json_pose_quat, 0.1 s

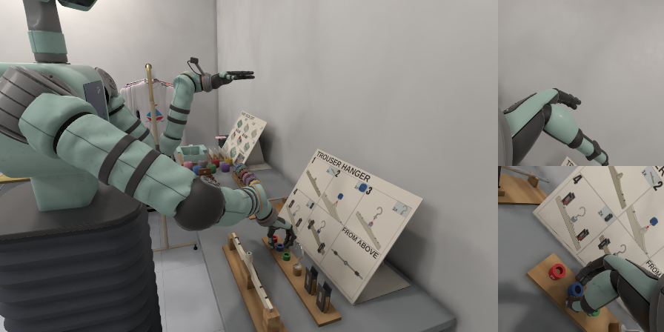R 533 -110 26, 0 0 -100, 100 5 0, 31, tips 13 17 105, 18 61 105, 4 61 105. L 490 178 508, 64 -77 5, -76 -64 -10, 81, tips 13 10 103, 18 -89 104, 3 -89 105. Base. Camera 233 -756 539, 27 90 -34, 96 -28 2
{"right": {"position": [0.533, -0.110, 0.026], "rotation": [0.000, -0.688, -0.726, 0.000], "gripper": 0.031, "thumb": [0.013, 0.017, 0.105], "index": [0.018, 0.061, 0.105], "middle": [0.004, 0.061, 0.105]}, "left": {"position": [0.490, 0.178, 0.508], "rotation": [0.276, 0.608, -0.325, 0.670], "gripper": 0.081, "thumb": [0.013, 0.010, 0.103], "index": [0.018, -0.089, 0.104], "middle": [0.003, -0.089, 0.105]}, "base": [0.000, 0.000, 0.000]}

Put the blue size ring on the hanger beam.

{"right": {"position": [0.532, -0.110, 0.023], "thumb": [0.013, 0.018, 0.105], "middle": [0.003, 0.061, 0.105]}, "left": {"rotation": [0.275, 0.607, -0.325, 0.671]}}
